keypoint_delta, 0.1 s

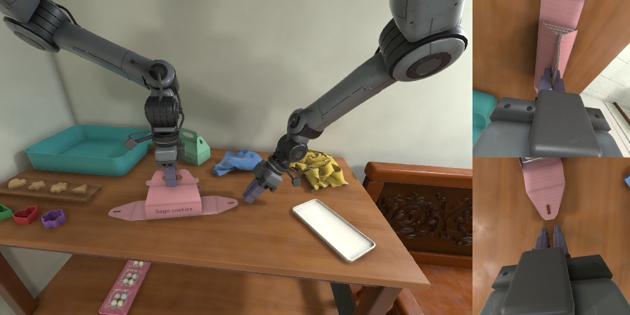R 55 450 559, -57 82 -9, -15 0 99, 14. L -173 374 524, 0 100 0, 15 0 -99, 7. Base. Camera 474, 2 48 88, 100 -4 0

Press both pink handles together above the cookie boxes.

R500500500 L500494500499500504501500496
